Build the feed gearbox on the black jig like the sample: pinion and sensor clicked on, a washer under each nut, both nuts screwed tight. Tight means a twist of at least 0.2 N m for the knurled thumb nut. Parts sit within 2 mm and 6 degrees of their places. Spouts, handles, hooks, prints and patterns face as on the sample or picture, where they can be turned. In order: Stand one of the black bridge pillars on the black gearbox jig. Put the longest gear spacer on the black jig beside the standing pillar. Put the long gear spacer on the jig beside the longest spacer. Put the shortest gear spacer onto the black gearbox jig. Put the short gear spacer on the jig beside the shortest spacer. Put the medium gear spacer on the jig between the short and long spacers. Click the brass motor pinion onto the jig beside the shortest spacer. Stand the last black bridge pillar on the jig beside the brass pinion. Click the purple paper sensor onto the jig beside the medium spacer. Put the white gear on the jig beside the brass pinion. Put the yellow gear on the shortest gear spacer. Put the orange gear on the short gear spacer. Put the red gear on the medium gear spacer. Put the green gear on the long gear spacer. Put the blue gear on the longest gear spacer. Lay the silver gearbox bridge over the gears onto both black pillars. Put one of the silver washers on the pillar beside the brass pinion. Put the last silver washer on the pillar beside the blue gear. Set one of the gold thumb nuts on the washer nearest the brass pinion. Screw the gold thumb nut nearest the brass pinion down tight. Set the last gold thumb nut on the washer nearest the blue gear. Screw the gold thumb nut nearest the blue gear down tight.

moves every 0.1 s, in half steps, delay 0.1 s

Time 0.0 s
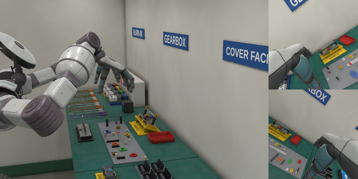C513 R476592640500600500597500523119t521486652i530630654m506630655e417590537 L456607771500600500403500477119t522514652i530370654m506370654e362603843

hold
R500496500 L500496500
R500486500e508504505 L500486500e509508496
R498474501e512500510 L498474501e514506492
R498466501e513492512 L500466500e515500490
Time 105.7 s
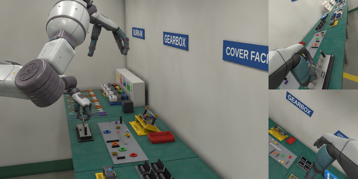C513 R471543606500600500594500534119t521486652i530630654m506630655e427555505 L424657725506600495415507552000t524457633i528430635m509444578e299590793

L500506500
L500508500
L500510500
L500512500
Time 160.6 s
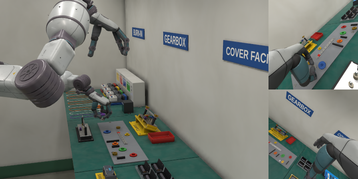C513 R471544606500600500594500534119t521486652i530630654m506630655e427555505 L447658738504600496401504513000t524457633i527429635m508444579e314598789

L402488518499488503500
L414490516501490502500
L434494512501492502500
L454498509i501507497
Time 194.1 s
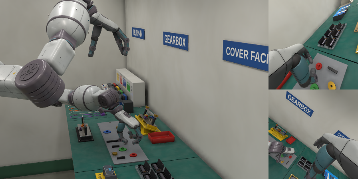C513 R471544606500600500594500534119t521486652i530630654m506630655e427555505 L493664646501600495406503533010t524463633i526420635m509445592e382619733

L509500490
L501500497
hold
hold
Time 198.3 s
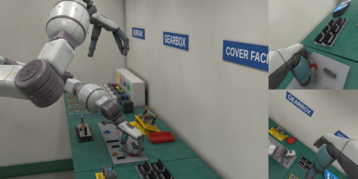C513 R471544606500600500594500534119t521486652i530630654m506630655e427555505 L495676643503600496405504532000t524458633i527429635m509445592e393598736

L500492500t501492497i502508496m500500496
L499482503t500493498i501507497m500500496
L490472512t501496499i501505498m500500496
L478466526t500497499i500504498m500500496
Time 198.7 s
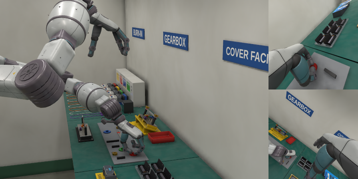C513 R471544606500600500594500534119t521486652i530630654m506630655e427555505 L495674643503600496405504532000t524457633i527429636m509446587e393597736

L463466544t501497499m500500496e473476553
L452470559m500500496e459476567
L440474572t501496498i501505497m500499497e446480576
L432474580t500495498i501506497m500499498e437480582
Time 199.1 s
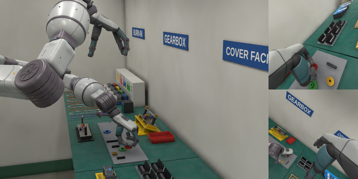C513 R471544606500600500594500534119t521486652i530630654m506630655e427555505 L488667652503600496405505532000t524457633i527429636m509446581e387593747

L430476585t500494497i501507496m500499498e431478582
L430480585t501493497e426478580
L428480586t501492497i501508496e422476575
L428482586e418476570
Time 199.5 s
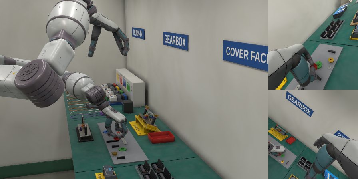C513 R471544606500600500594500534119t521486652i530630654m506630655e427555505 L473662669504600495405505532000t524457633i527429636m509445579e372589765

L428484586i502509496e414474565
L426486586e408474563
L426488586e406474557
L428488586499498503500e404472552
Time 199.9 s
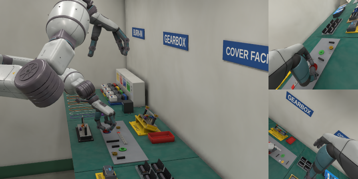C513 R471544606500600500594500534119t521486652i530630654m506630655e426555505 L455658689504600495405505532000t524457633i528430636m509445578e347582783

L428488586e402470546
L426490586
L428492586
L430490585
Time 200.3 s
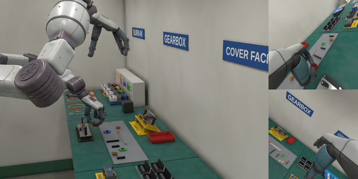C513 R471544606500600500594500534119t521486652i530630654m506630655e426555504 L441656705503600495405505531000t524457633i528430636m509445578e330578790

L435494576
L446496566e422472515
L462498547t502493497i501508496
L475498531501500502500t502494497i501507496
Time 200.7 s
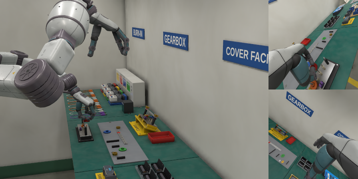C513 R471544606500600500594500534119t521486652i530630654m506630655e426555504 L426654723504600495405505531000t524457633i528430636m509445578e307571795

L488506513t501496498i500504497
L498504505
L501504502501500502500m500500501
hold
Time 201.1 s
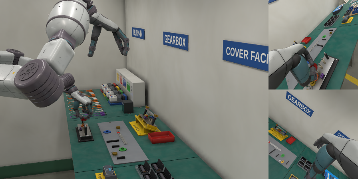C513 R471544606500600500594500534119t521486652i530630654m506630655e426555504 L424654725503600495405504531000t525457633i527430636m509445578e305571796

L500500500
hold
hold
L499504498
L499508498
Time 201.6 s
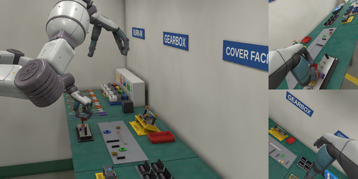C513 R471544606500600500594500534119t521486652i530630654m506630655e426555504 L424655726502600495405504531000t525457633i527430636m509445579e305571796

L499508498
L500506500
L500504500
L500504500
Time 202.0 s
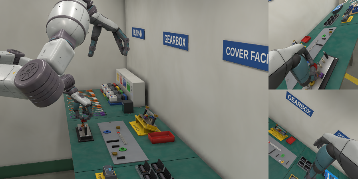C513 R471544606500600500594500534119t521486652i530630654m506630655e426555504 L423656725502600495405503531000t525457633i527430636m509445579e305572796

L500504500
L500504500
L500506500
L500508500
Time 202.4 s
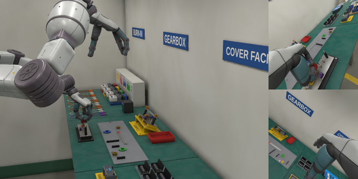C513 R471544606500600500594500534119t521486652i530630654m506630655e426555504 L423657725502600495405504531000t525457633i527430636m509445579e305572795

L500508500
L500508500
L500510500
L500510500
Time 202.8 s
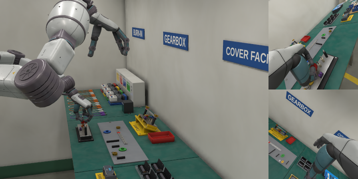C513 R471544606500600500594500534119t521486652i530630654m506630655e426555504 L423659725502600495405503531000t525457633i527430636m509445579e306573795

L500510500
L500510500
L500510500
L500510500
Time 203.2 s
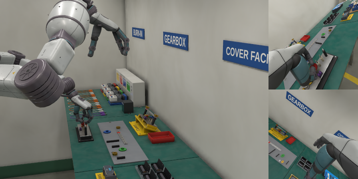C513 R471544606500600500594500534119t521486652i530630654m506630655e426555504 L423661725502600495405503531000t525457633i527430636m509445579e306574795

L500510500
L500510500
L500510500
L500510500
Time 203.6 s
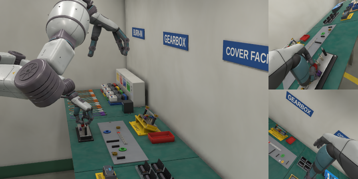C513 R471544606500600500594500534119t521486652i530630654m506630655e426555504 L423663725502600495405503531000t525457633i527430636m509445579e306575795

L500510500
hold
L500504500
Lt500497499i501505498
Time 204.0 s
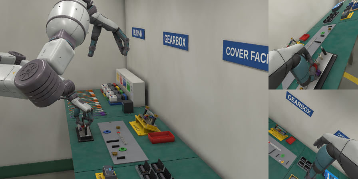C513 R471544606500600500594500534119t521486652i530630654m506630655e426555504 L423665725502600495405504531000t525457633i527429636m509445579e307575795

Lt500496499
Lt500495498i501506497
L500502500t500496499i501505498
Lt500499499i500502499
L500500500t500501500i500499500
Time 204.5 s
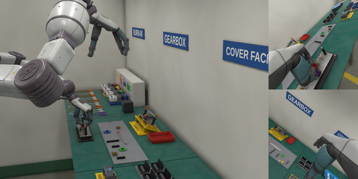C513 R471544606500600500594500534119t521486652i530630654m506630655e426555504 L423665725502600495405504531000t524457633i527430636m509445579e307575795

hold
L500496500t500501500i500499500
L500488500t500501500i500498500
L500478500t500503500i499497500
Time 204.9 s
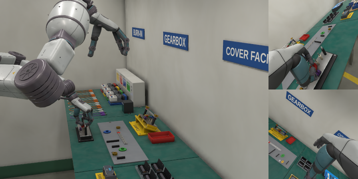C513 R471544606500600500594500534119t521486652i530630654m506630655e426555504 L423665725502600495405503531002t524459633i527428636m509445579e307575795

L500464500t500506500i499492500m500501506
L503452497t500505500m500500507e497480503
L516458481498498501500t500502500m500500507e518484502
L531474464500496500500m500500507
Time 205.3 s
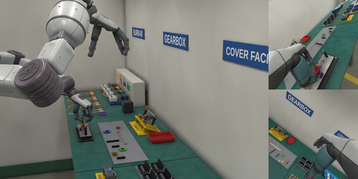C513 R471544606500600500594500534119t521486652i530630654m506630655e426555505 L424657725502600495405504531010t524464633i526422636m509445584e306573795

L551492444500496500500m500501506
L565500430500496500500
L571510422500494500500m500500502
L571512417499494498500e605528466
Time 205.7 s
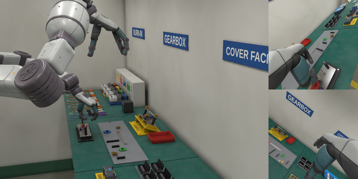C513 R471544606500600500594500534119t521486652i530630654m506630655e427555505 L434654714502600495404503528010t524464633i526420636m509446592e320575793

L571514417501494497500
L572514419501494497500
L571518417500494500500
L574518418500494500500e596530444
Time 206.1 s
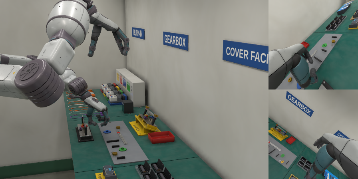C513 R471544606500600500594500534119t521486652i530630654m506630655e427555505 L449657697502600495403504524010t524464633i526420636m509446593e342582785

L574518418501492497500e595526440
L572518419501492497500e589528436
L570518420501494497500e583530432
L569512422501496497500e576524430
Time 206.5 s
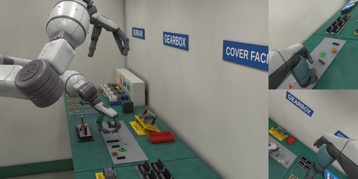C513 R471544606500600500594500534119t521486652i530630654m506630655e427555505 L465661679502600495402503519010t524464633i526420636m509446593e363588772

L559512430499496498500e564520437
L549508445499496498500e550514446
L535506463e534510461
L523502476e522506474
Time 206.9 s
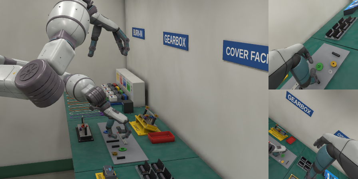C513 R471544606500600500594500534119t521486652i530630654m506630655e427555505 L478664664502600495401503515010t524464633i526420636m509446593e377592758

L510502488
hold
hold
hold
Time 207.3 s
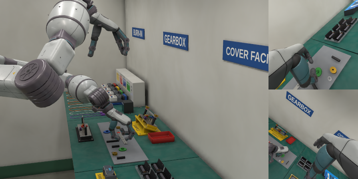C513 R471544606500600500594500534119t521486652i530630654m506630655e427555505 L482664661503600495401504515010t524464633i526420636m509446593e380593755

L498508501
L499518503
L499532503
L501540502
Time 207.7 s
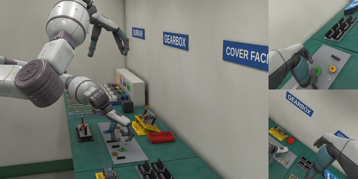C513 R471544606500600500594500534119t521486652i530630654m506630655e427555505 L481667661503600495401504515010t524464633i526420636m509446593e380594755

L500540500
L500534500e500514494
L500524500e500508496
L500516500e499506496
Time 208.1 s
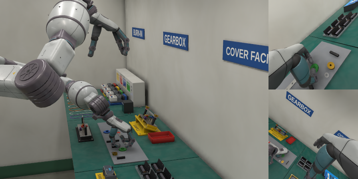C513 R471544606500600500594500534119t521486652i530630654m506630655e427555505 L481675661503600495401504515010t524464633i526420636m509446593e379598753

L500508500e499504498
hold
L498502501
hold
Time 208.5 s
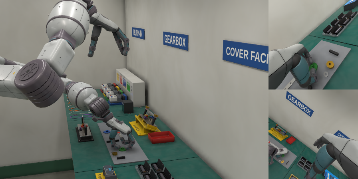C513 R471544606500600500594500534119t521486652i530630654m506630655e427555505 L481676661503600495401504515010t524464633i526420636m509446593e379599753

Lt500499500i500502499
Lt500496501i501505500
Lt500496500
Lt500496500i501505500
Li500505500
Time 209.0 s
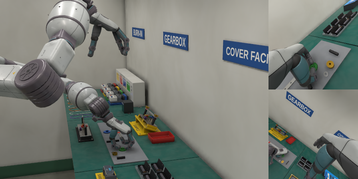C513 R471544606500600500594500534119t521486652i530630654m506630655e427555505 L481676661503600495401504515005t524461633i527424636m509446593e379599753

Lt500498500i500505500
Lt500497500i500505500
Lt500501500i500501500
Lt500498498i500503498m500500499
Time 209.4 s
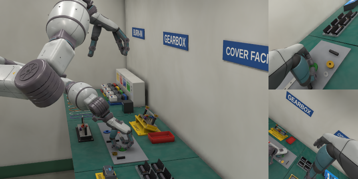C513 R471544606500600500594500534119t521486652i530630654m506630655e427555505 L481676661503600495401504515000t524458634i527430636m509446593e379599753

Lt501495497i501505496m500501496
L500500500t501492497i501507496
L500492500t501493497m500500496
L499482503t501494498i501505498m500500496
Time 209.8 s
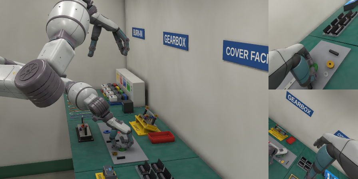C513 R471544606500600500594500534119t521486652i530630654m506630655e427555505 L481676661503600495401504515000t524458633i527430635m509446589e379599753

L491472510t501497499i501504499m500500496
L480466521500498500500m500500496
L467464536t500497499m500500496
L453464550m500500496e458472553
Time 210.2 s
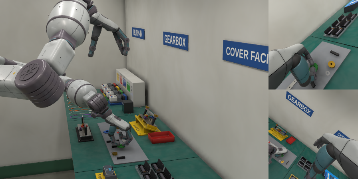C513 R471544606500600500594500534119t521486652i530630654m506630655e427555505 L479671663504600495401504515000t525458633i527430636m509446584e377597756

L441468563t500496499i500504498m500499497e445468562
L433470571501498502500t501495498i501504497m500499498e433470566
L426474575t501494498i501505497m500498498e424474565
L426474575t501493497i501506497e417474564
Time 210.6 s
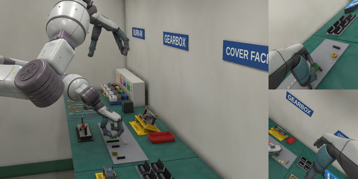C513 R471544606500600500594500534119t521486652i530630654m506630655e426555505 L467664676504600496401505514000t524458633i527430636m509445580e365591769

L427478577i501507496e412472562
L427480577501498502500t501492496e410470556
L425482578e406470551
L425484578t501491496i501508496e401470549
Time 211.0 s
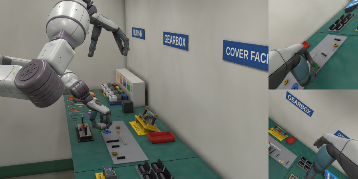C513 R471544606500600500594500534119t521486652i530630654m506630655e426555504 L449658694504600496401504512000t524457633i527431635m509444579e341584785

L425488578e399470543
L427488577501498502500e398470537
L435488570e406470528
L445494558e420476520
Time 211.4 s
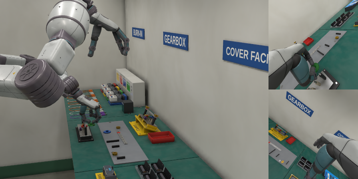C513 R471544606500600500594500534119t521486652i530630654m506630655e427555505 L435655709504600496401504512000t524457633i527431636m509444579e324579792

L462496540t501492497i501507497
L476502526t501495498i501505498
L490502512t501496499i501504498
L497504503
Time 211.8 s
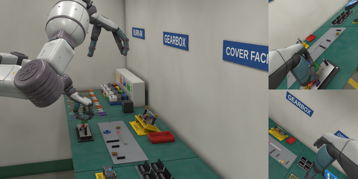C513 R471544606500600500594500534119t521486652i530630654m506630655e426555504 L425654718504600496401504511000t524457633i527431636m509444579e310576795

hold
Lt500496498m500501501
hold
hold
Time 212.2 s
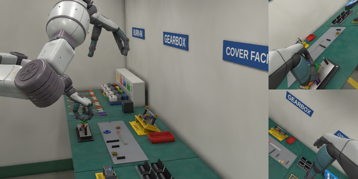C513 R471544606500600500594500534119t521486652i530630654m506630655e426555505 L425654719503600496401504511000t524457634i527431636m509444579e310576795

L501502502
L500504506498500501500
L501504508
L502504506
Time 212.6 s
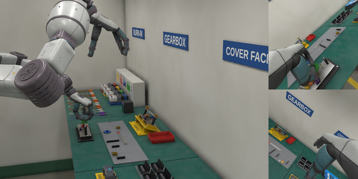C513 R471544606500600500594500534119t521486652i530630654m506630655e426555505 L425655719503600496401504511000t524457634i527431636m509445580e310576795

L501504502
L500504500
L500504500
L500506500
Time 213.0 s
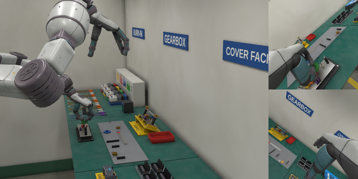C513 R471544606500600500594500534119t521486652i530630654m506630655e426555505 L425656720503600496401503511000t524457634i527431636m509445580e309576795

L500506500
L500506500
L500506500
L500510500
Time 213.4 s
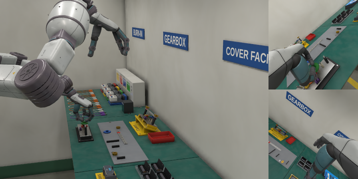C513 R471544606500600500594500534119t521486652i530630654m506630655e426555505 L425657720503600495401503511000t524457634i527431636m509445580e309576795

L500512500
L500512500
L500512500
L500512500
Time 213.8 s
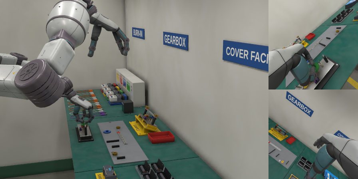C513 R471544606500600500594500534119t521486652i530630654m506630655e426555505 L425659720503600495401504511000t524457634i527431636m509445580e310578794

L500512500
L500512500
L500510500
L500508500
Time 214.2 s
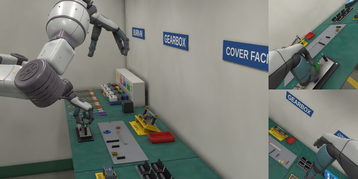C513 R471544606500600500594500534119t521486652i530630654m506630655e426555505 L425662720503600495401503511000t524457634i527431636m509445580e310579794

L500506500
Lt501495498i500505498
Lt502494497i501505497m500499499
L500504500t502493497i501506497
